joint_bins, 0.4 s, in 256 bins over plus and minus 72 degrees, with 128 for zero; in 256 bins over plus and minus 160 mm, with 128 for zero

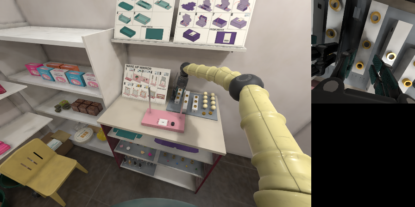R joints 98 16 59 45 120 73 37, 1023 -155 82, 2 9 -100, -25 -96 -9, 46. Torso joints 677. Base. Camera 136 4 677, 78 4 -63, 5 -100 0

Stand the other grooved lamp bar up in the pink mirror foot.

122 122 129 112 129 130 120 115 128 128 128 128
